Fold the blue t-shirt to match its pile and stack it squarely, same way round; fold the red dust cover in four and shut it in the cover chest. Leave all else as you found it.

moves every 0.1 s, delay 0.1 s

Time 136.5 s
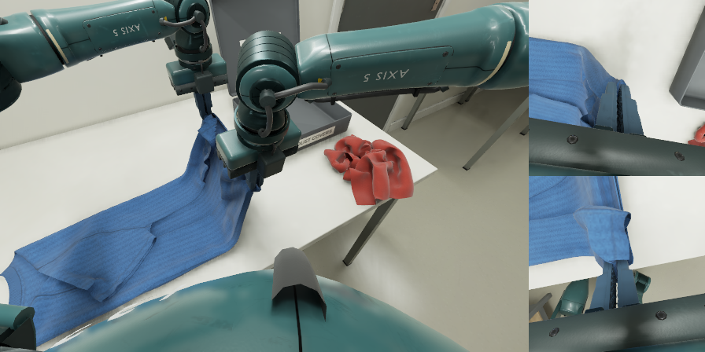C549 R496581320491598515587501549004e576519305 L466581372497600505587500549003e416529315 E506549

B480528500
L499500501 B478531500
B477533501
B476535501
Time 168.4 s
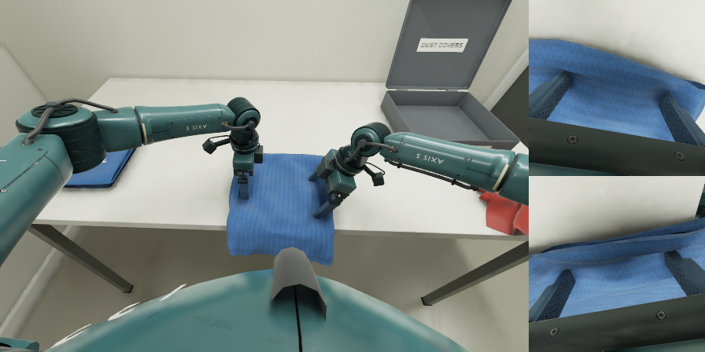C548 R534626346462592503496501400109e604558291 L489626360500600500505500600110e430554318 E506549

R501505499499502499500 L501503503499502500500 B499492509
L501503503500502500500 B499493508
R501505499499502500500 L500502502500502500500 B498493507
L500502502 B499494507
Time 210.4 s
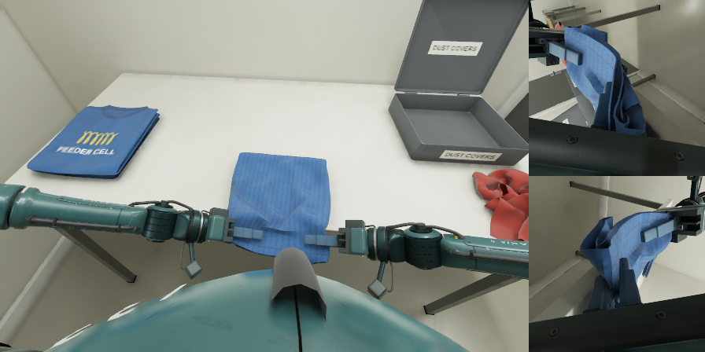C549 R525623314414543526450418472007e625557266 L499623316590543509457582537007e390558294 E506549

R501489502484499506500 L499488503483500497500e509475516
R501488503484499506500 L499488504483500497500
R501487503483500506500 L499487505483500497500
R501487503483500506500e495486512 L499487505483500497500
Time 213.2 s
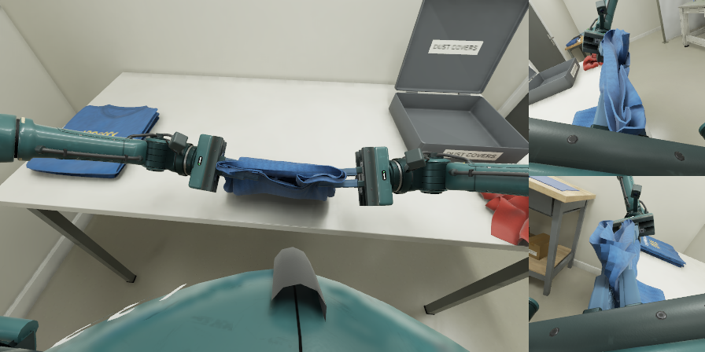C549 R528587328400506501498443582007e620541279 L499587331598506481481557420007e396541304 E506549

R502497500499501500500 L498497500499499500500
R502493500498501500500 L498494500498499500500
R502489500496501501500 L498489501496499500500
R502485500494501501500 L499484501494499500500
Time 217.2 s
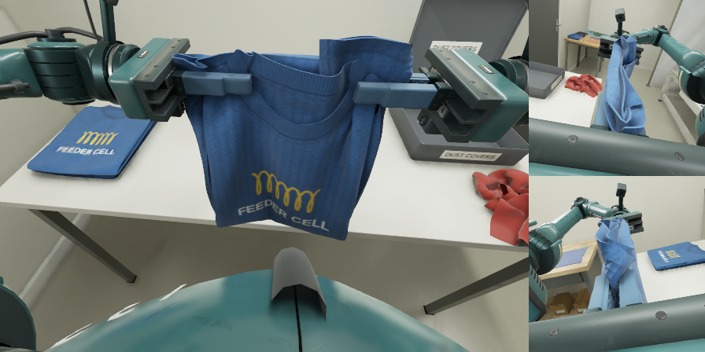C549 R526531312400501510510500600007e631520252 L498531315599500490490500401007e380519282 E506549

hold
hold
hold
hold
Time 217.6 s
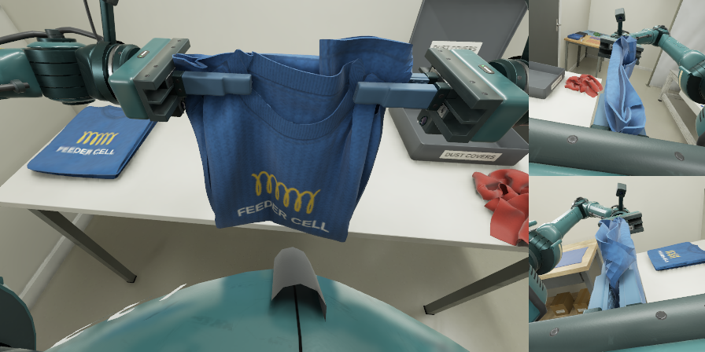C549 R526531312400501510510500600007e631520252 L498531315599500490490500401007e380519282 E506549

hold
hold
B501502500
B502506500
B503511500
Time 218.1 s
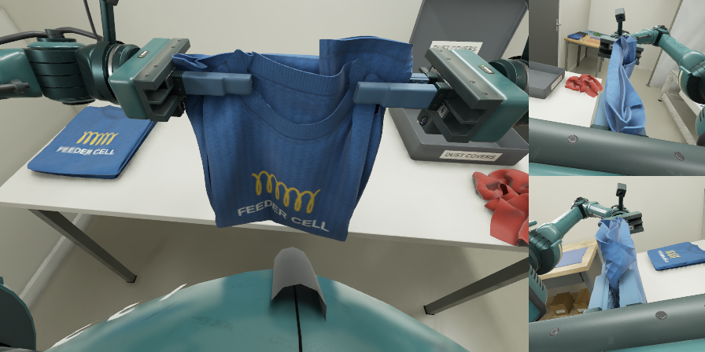C548 R525531312400500510510500600007e631520253 L498531315599500490490500401007e380519282 E506549

B505516500
B507521500
B508525500
B509529500
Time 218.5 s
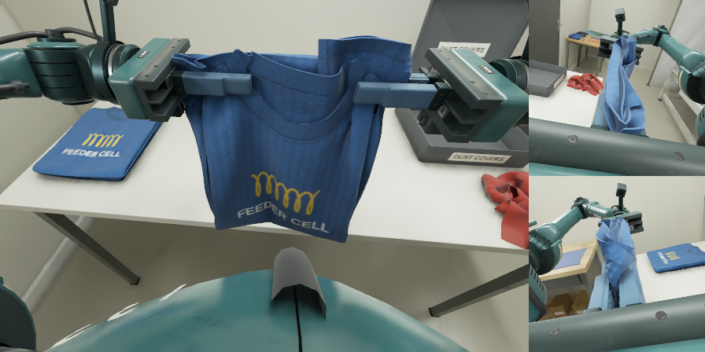C548 R525531312400500510510500600007e631520253 L498531315599500490490500401007e379519282 E506549

B510532500
R500500500 B510534500
B511535500
B511535500
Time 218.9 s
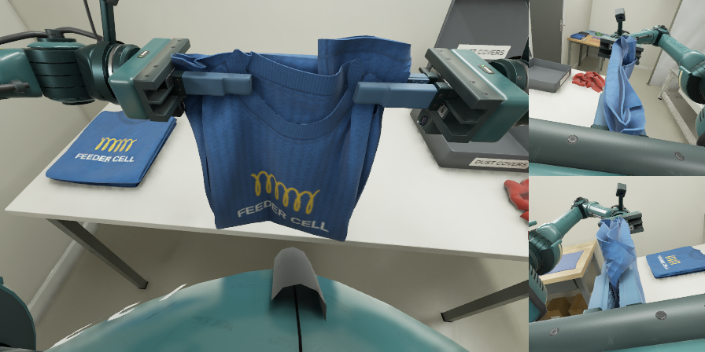C549 R525531312401501510510500600007e631520252 L498531315599500490490500401007e380519282 E506549

L499500501 B511536500
B511536500
B511534500
B510532500
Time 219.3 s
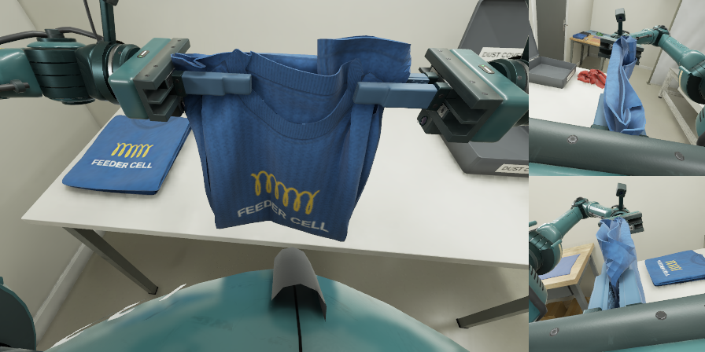C549 R525531312400501510510500600007e631520252 L498531315599500490490500401007e380519282 E506549

B509529500
B508526500
B507523500
B506519500
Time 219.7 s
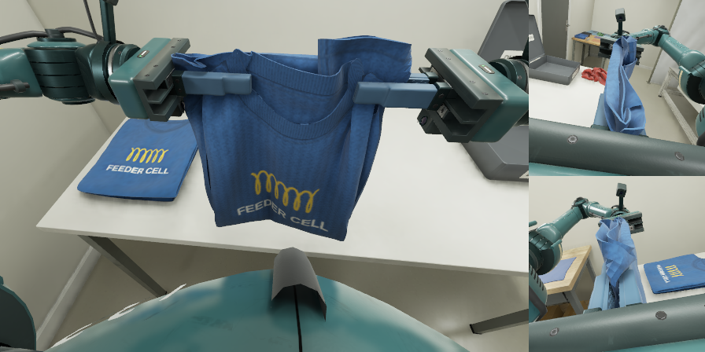C549 R525531312401501510510500600007e631520252 L498531315599500490490500401007e380519282 E506549

B505513500
B503508500
hold
B500501500
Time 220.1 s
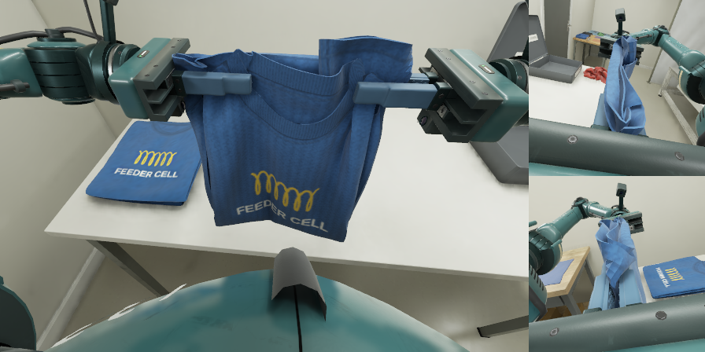C549 R525531312401501510510500600007e631520252 L498531315599500490490500401007e380519282 E506549

B500501500
B501502500
B501503500
B501505500
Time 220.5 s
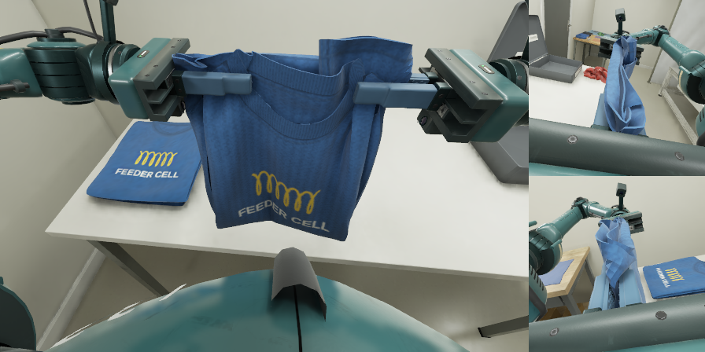C549 R525531312400501510510500600007e631520252 L498531315599500490490500401007e380519282 E506549

B501505500
B502506500
B502506500
B502507500
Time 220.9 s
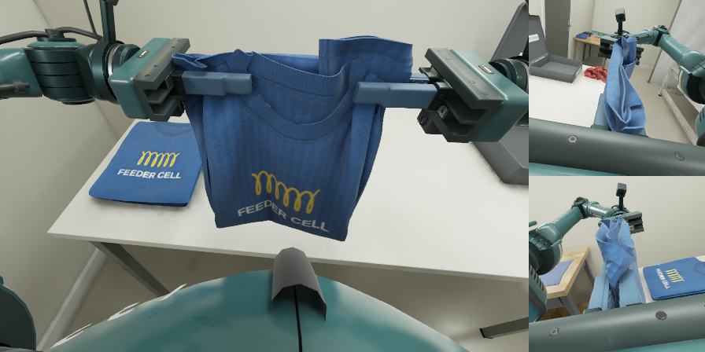C548 R525531312401501510510500600007e631520253 L498531315599500490490500401007e380519282 E506549

B503507500
B503508500
B503509500
B502509500
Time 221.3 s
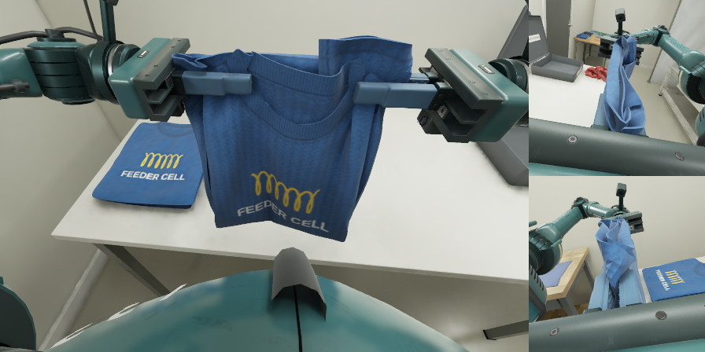C549 R525531312401501510510500600007e630520253 L498531315599500490490500401007e379519282 E506549

B503509500
B503509500
B503510500
B503510500
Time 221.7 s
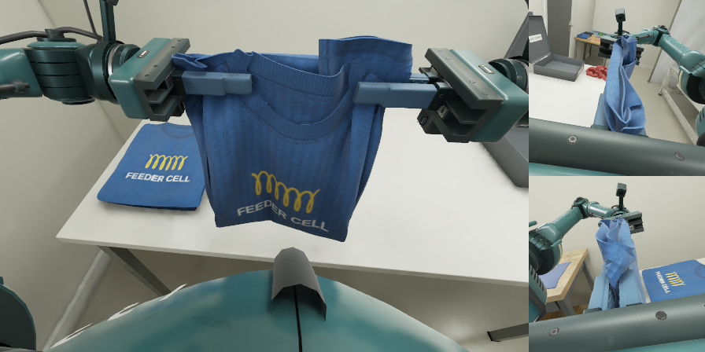C549 R525531312401501510510500600007e631520252 L498531315599500490490500401007e380519282 E506549

B503510500
B503510500
B503510500
B503510500
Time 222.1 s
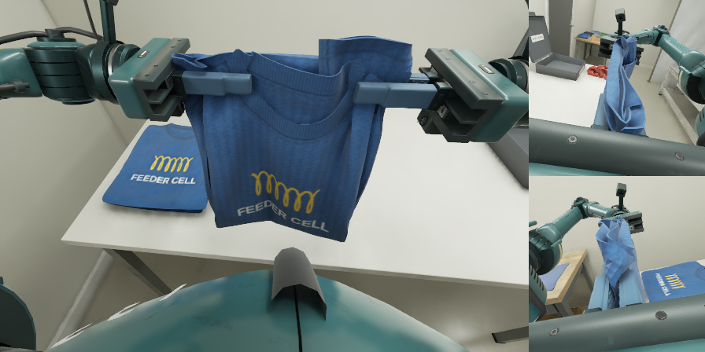C549 R525531312401501510510500600007e631520252 L498531315599500490490500401007e380519282 E506549

B503510500
B503510500
B503509500
B503508500
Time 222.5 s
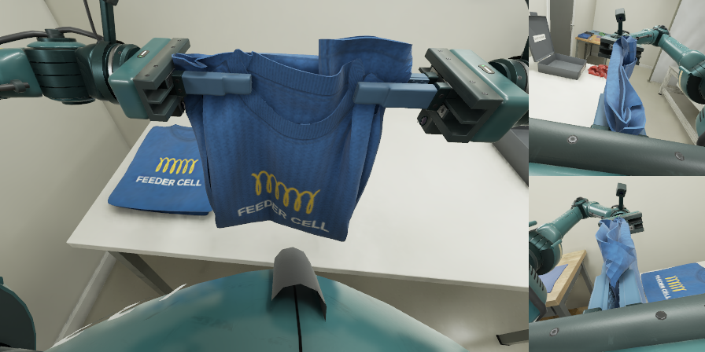C549 R525531312400501510510500600007e631520253 L498531315599500490490500401007e379519282 E506549

B503508500
B502508500
B502507500
B502506500
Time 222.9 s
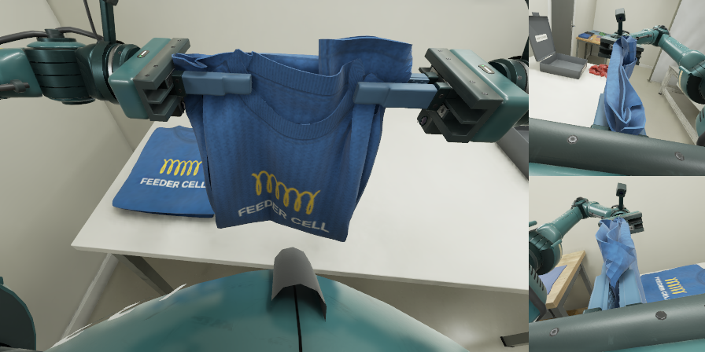C549 R525531312400501510510500600007e631520252 L498531315599500490490500401007e380519282 E506549

B502505500
B501504500
B501504500
hold
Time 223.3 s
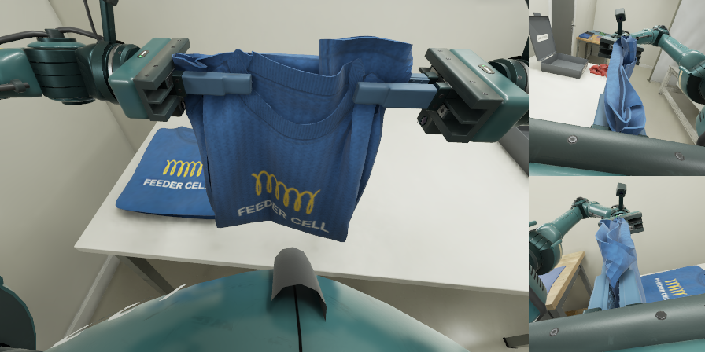C549 R525531312400501510510500600007e631520252 L498531315599500490490500401007e380519282 E506549

B501502500
hold
hold
hold
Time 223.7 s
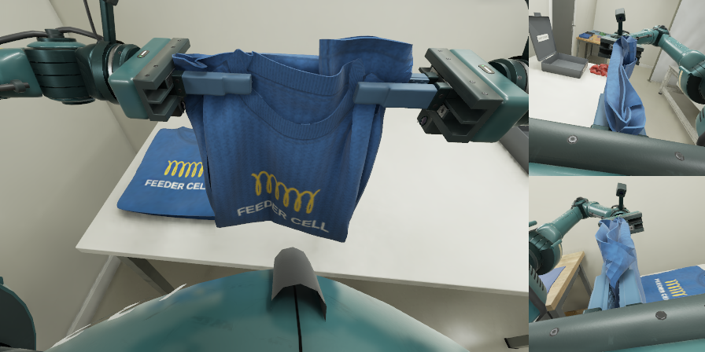C549 R525531312400501510510500600007e631520252 L498531315599500490490500401007e380519282 E506549

hold
R500500500500500500500 L500500500500500500500
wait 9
R500500500500500500500 L500500500500500500500
hold
hold
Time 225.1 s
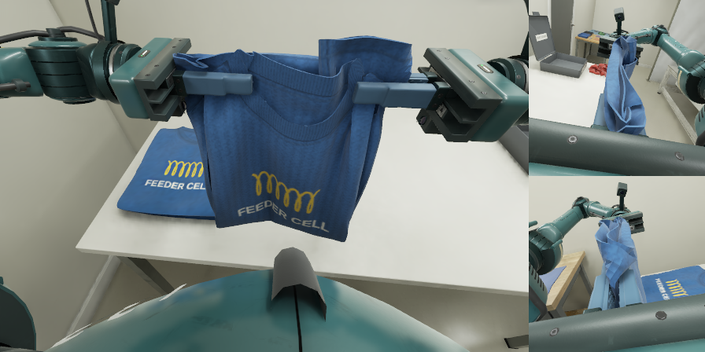C549 R525530312400501509509500600007e631520253 L498531315599500489489500401007e380519282 E506549

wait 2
E504500
E521501
E549502
E582503
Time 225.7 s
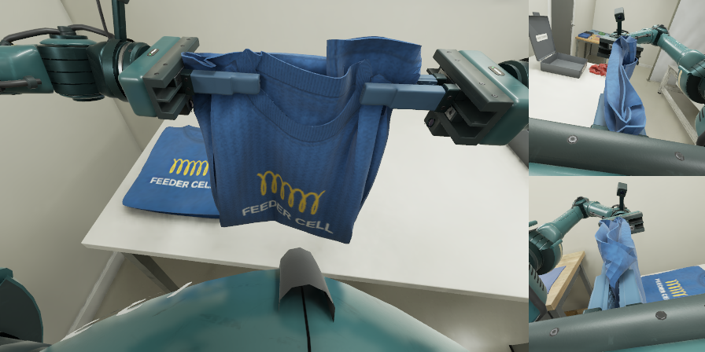C549 R529530311401501514514500599007e632520247 L502530315599500484484500401007e382519288 E509549

E613504
E636505
E649506
E652506
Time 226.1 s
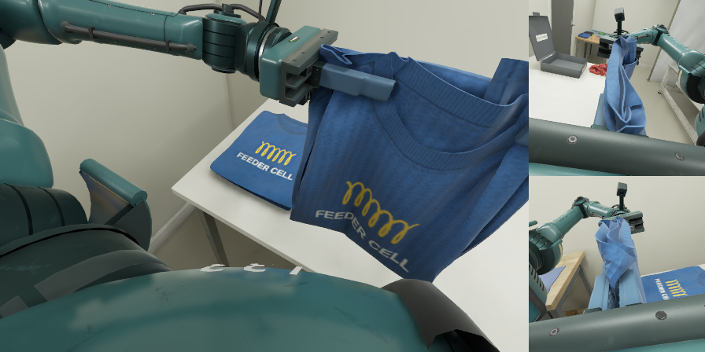C550 R562530289419501559559500581007e623520184 L540530305580500440440500420007e422518337 E536550

E642506
E623505
E595504
E561502
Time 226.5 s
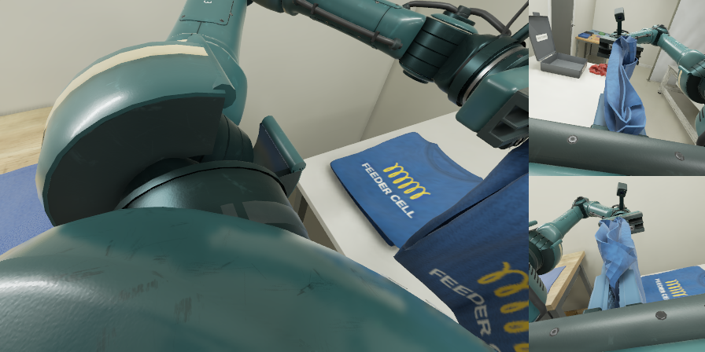C551 R584530244467501594594500533007e574519123 L575530270532500405405500468007e496518363 E571551

hold
hold
hold
hold
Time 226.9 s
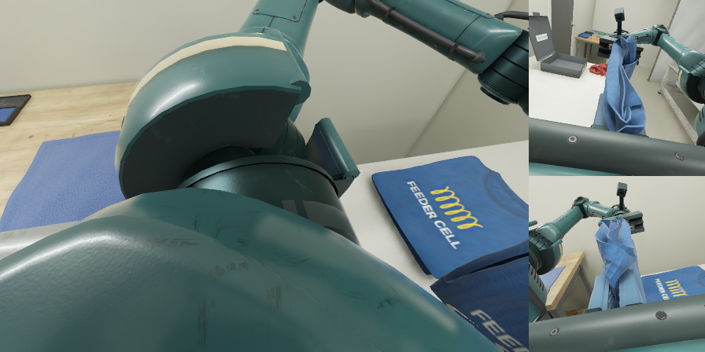C551 R584530231482501598598500518007e556519113 L579530258517500401401500483007e516518363 E580552

hold
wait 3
B506500500
B519499501
B534498501
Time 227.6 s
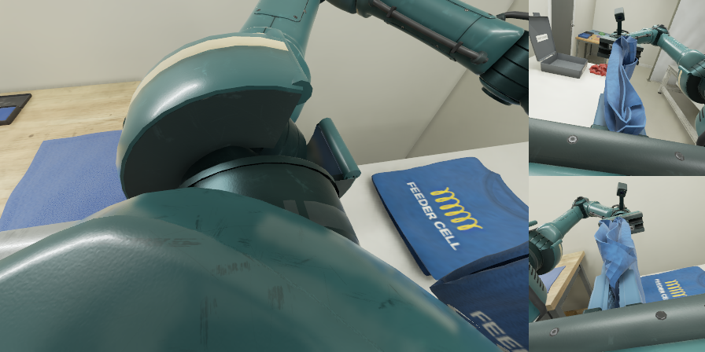C551 R584529231482501598598500518007e556519113 L580529258517500401401501483007e516518363 E580552

B547498502
B553498502
B552498502
B545498501
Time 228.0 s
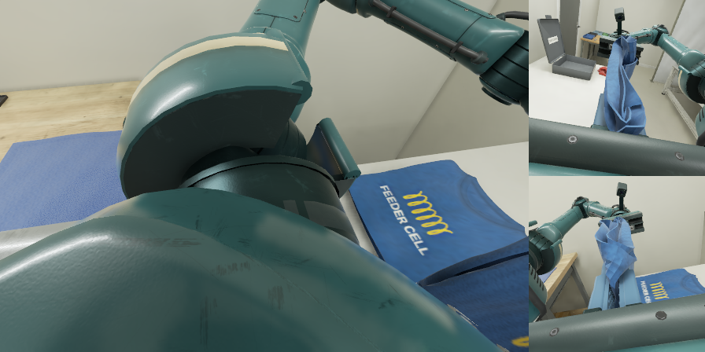C551 R584530231482501598598500518007e553519113 L579530258517500401401500483007e513518362 E580552

B533498501
B517499501
hold
hold
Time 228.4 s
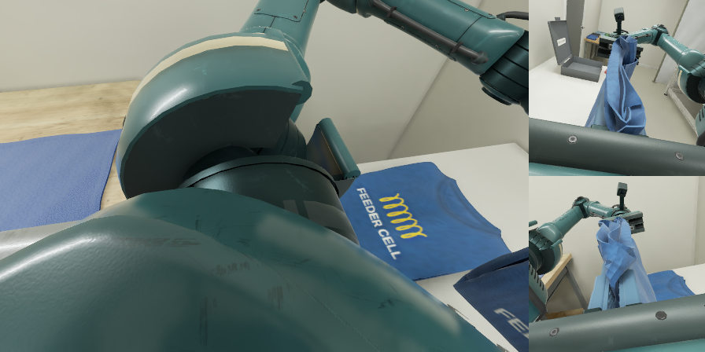C551 R584530231482501598598500518007e555519113 L579530258516500401401500484007e515518363 E580552

hold
hold
hold
hold
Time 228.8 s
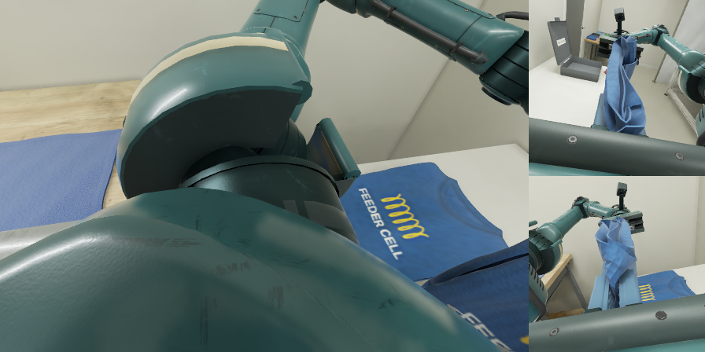C551 R584530231482501598598500518007e556519113 L579530258517500401401500483007e516518363 E580552

hold
R500500500 L500500500
hold
R500504500e500505500 L500504500e500505500
